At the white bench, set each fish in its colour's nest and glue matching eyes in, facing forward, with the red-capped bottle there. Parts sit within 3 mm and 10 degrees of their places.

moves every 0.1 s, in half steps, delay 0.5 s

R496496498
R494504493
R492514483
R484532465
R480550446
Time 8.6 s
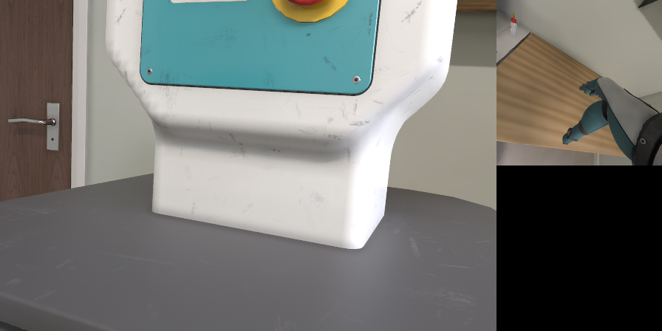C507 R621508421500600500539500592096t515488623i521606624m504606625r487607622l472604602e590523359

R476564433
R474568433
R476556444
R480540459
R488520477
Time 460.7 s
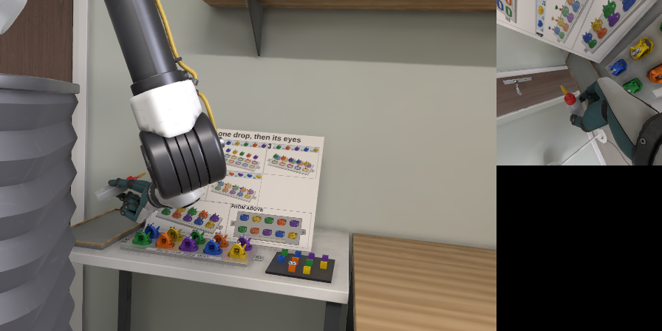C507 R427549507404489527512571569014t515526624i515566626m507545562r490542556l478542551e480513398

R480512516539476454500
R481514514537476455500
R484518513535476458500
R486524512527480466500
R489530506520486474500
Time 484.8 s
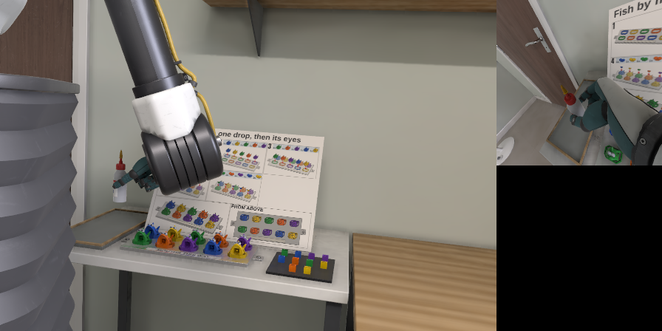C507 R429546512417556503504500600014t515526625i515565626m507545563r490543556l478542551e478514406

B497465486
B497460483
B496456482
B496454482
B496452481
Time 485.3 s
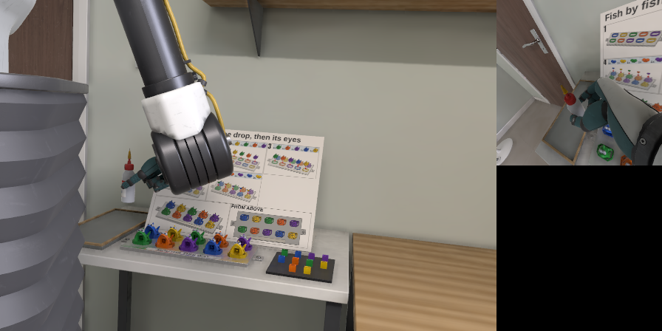C507 R435546512418556504505500600014t515526625i515565626m507545563r490543556l478542551e484514406

B496453481
B495453481
B496456482
B497461484
B497465486
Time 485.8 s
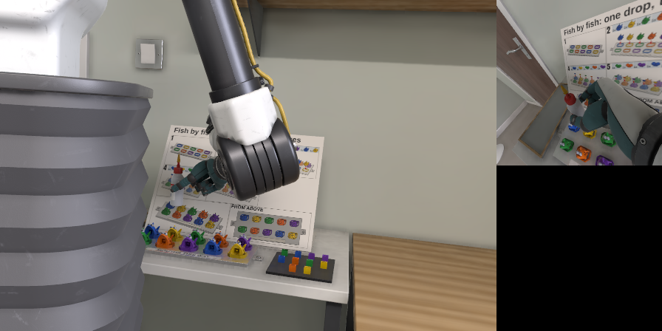C507 R465546513418556509511500599014t515526625i515565626m507545563r490543556l478542551e507514404

B497471488
B498477491
B499484494
B499492497
hold
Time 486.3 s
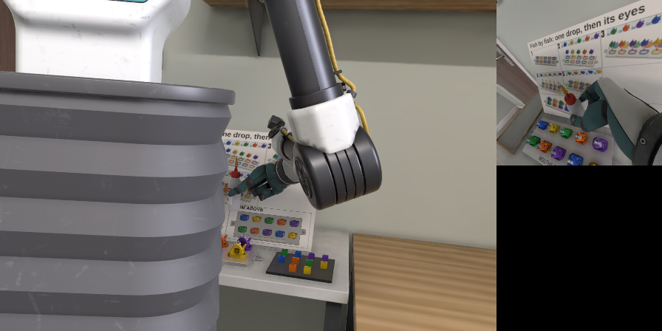C507 R498546511419556515518500598014t515526625i515565626m507545563r490543556l478542551e532514399

hold
hold
hold
hold
R515498500500498496500
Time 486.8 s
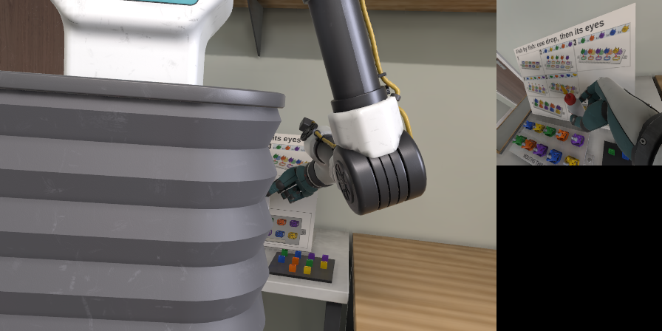C507 R513546510419556518521500598014t515526625i515565626m507545563r490543556l478542551e543514397

R529498497498496490500
R555498497496494483500
R578500496494492478500
R595500497492494477500
R602500495490496476500
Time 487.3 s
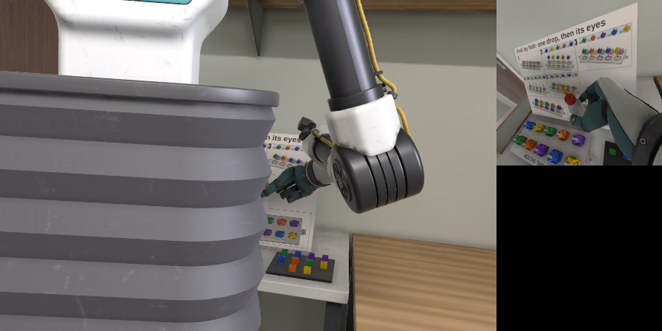C507 R512546510419556518521500598014t515526625i515565626m507545563r490543556l478542551e543514397

R601502502491500481500
R599504512495504487500
R590512528500514496500
R578518546503524503500
R560528564507532514500
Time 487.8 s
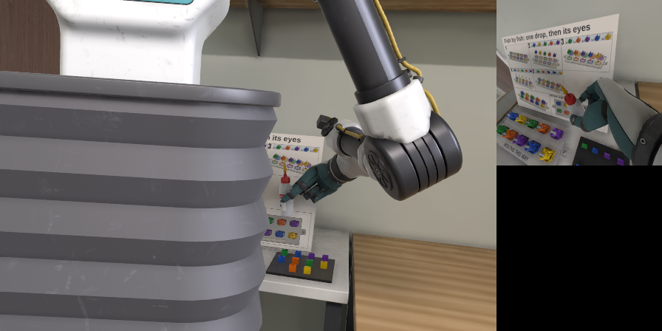C507 R526547509426566512517501599014t515526625i515565626m507545563r490543556l478542551e556507399

R541534578513536521500
R523542584515540521500
R511546581516540520500
R499550563511532515500
R495548542507522509500
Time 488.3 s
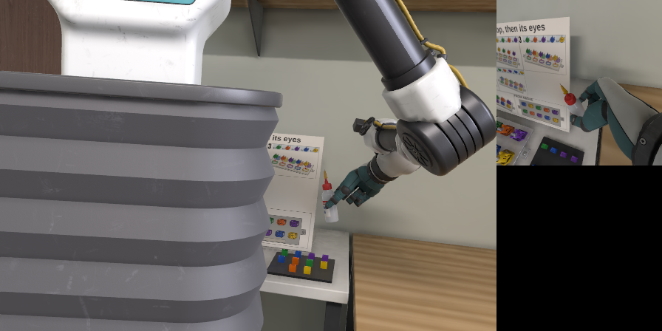C507 R552549512434574512522503597014t515526625i515565626m507545563r490543556l478542551e566500405

R495538522503512503500
R495522507502506501500
R496508498
R497500497
hold
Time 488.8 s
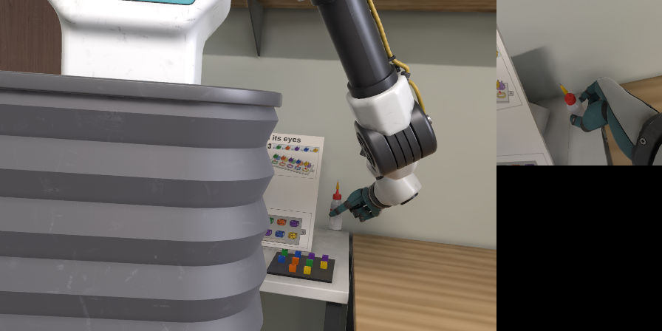C507 R560561534431558543553500585014t515526625i515565626m507545563r490543556l478542551e554504422

hold
hold
hold
R497494497
R495492496
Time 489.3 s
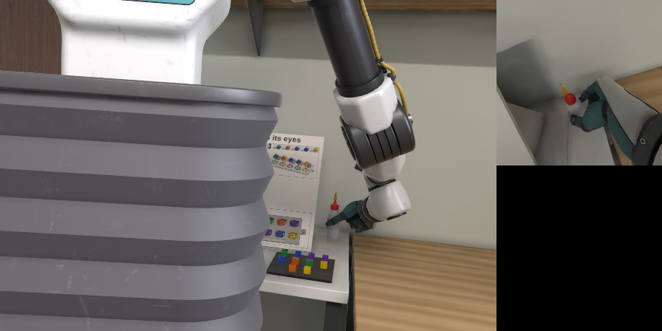C507 R560567537432556548557500582014t515526625i515565626m507545563r490543556l478542551e550503429

hold
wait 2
R499498497
R499500497
R496502498
R494502498
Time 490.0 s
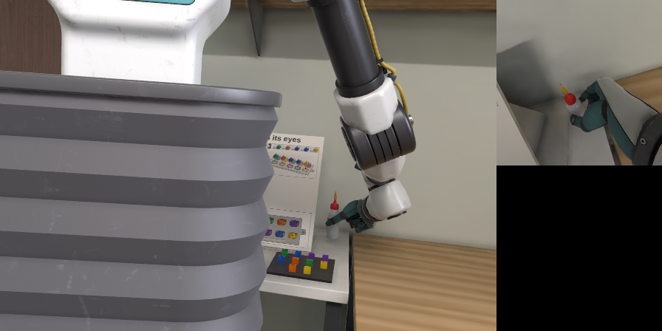C507 R560567537432556548557500582014t515526625i515565626m507545563r490543556l478542551e550503428

R494502498
R496500498t500508498i501492498
Rt500503499i500497499
Rt500499500i500501500
Rt500497500i500503500
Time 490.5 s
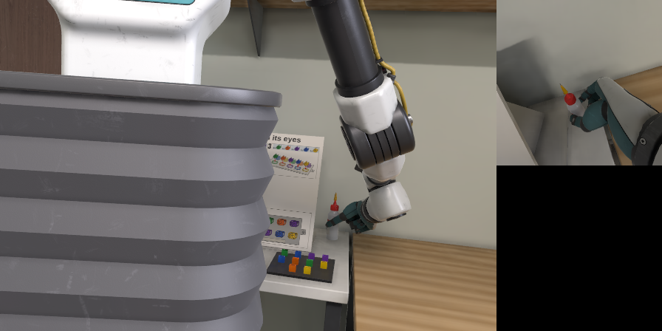C507 R560568537432556548557500582014t515526625i515565626m507545563r490543556l478542551e550503429

Rt500495500i500505500
Rt500489500i500512500m500498503r500498504l500500503
Rt500493500i500509500m500500506l500499503
Rm500500506r500498507l501498506
Rm500500506r500500504
Rt500501500m500499505r500500503l500500503
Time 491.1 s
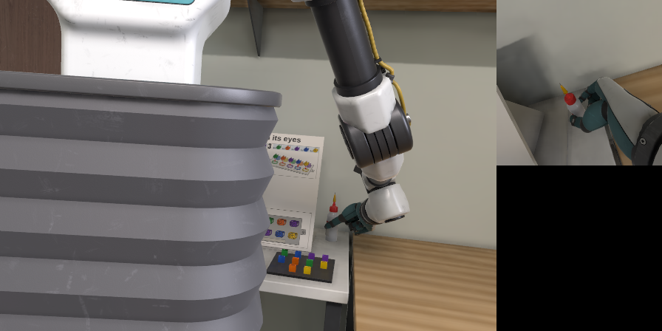C507 R559568537432556548557500582017t515524625i515567626m507545563r490543556l478542551e550503430

Rm500499505r500500502l500500502
Rr500500502l500500502
Rr500500502l501499502
Rr500500502
hold
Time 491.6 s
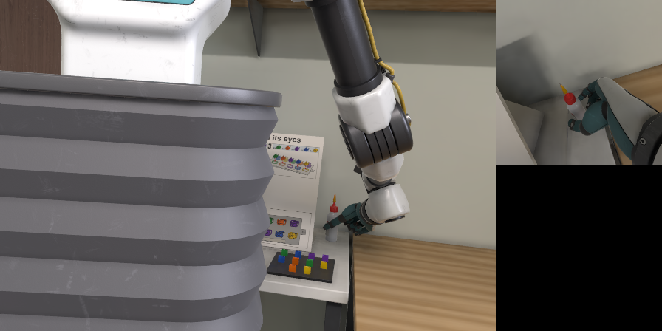C507 R560569537432556548557500582030t515516625i515577626m507544569r490541562l478540556e550503430

Rr500499501
R502490496
R506482492
R514470487
R519452480
R522438473t500492500i500507500
R517430466
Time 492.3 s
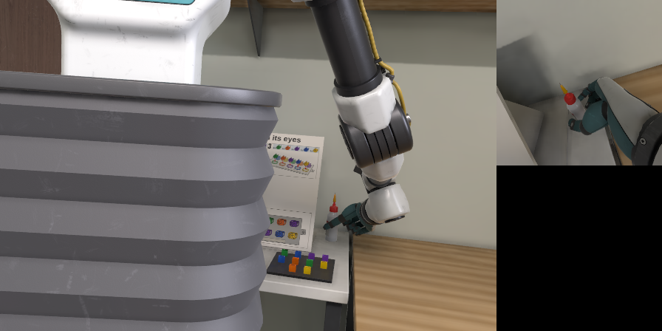C507 R560569537432556548557500582029t515517625i515577626m507543574r490541566l479539560e550503430

R506426459
R494424454
R488432458
R485448468
R490468483
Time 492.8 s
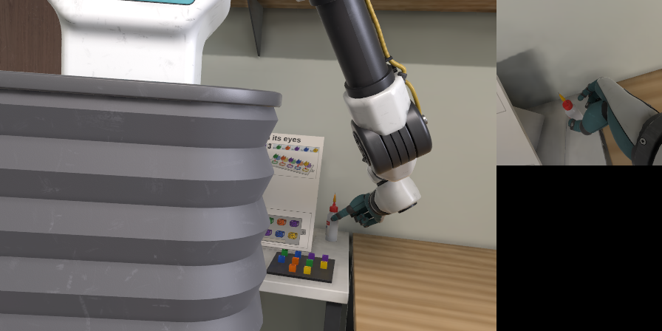C507 R563562534433557548558500582029t515517625i515577626m507543574r490540566l479539560e555504421

hold
hold
hold
hold
hold
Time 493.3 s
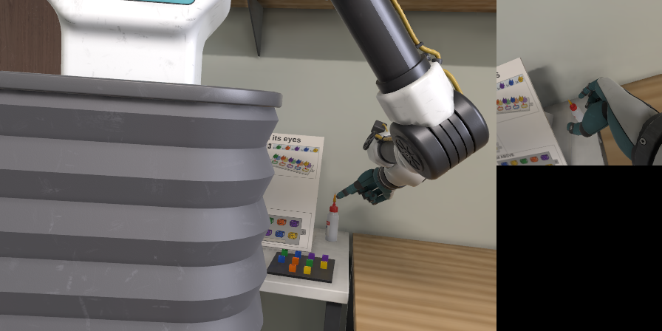C507 R564544523433557548558500582040t515509625i515584626m507543574r490540566l479539560e564501403

hold
hold
R498498499
hold
hold
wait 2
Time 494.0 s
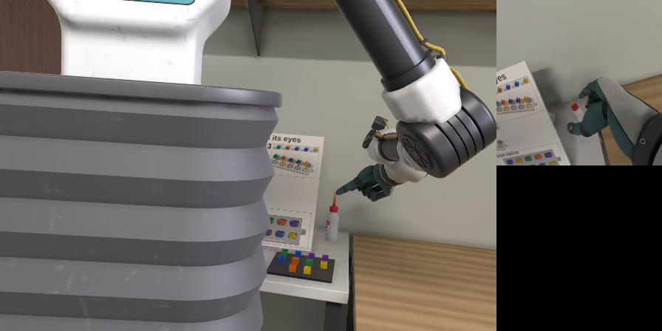C507 R563543523432556548557500582040t515509625i515584626m507543574r490540566l479539560e565500402

hold
hold
hold
hold
hold
hold
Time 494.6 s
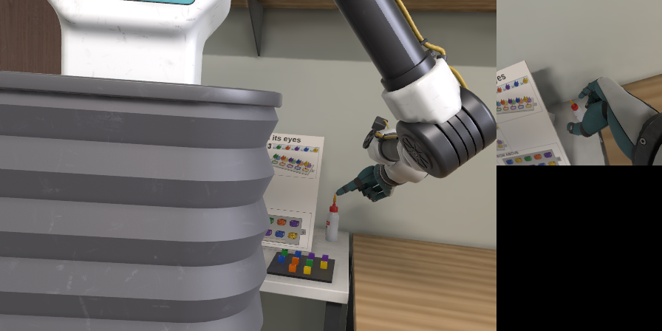C507 R564543523432556548557500582040t515509625i515584626m507543574r490540566l479539560e565500402

hold
hold
hold
hold
hold
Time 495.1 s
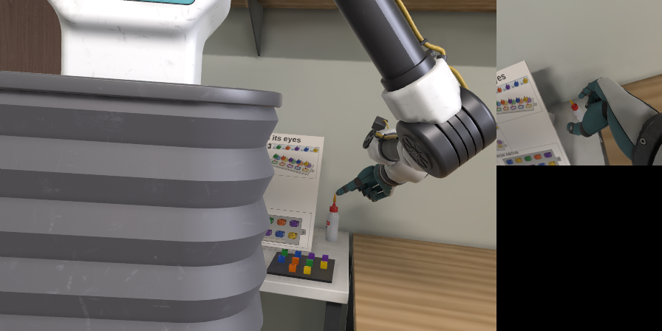C507 R564543523432556548557500582040t515509625i515584626m507543574r490540566l479539560e565500402

done
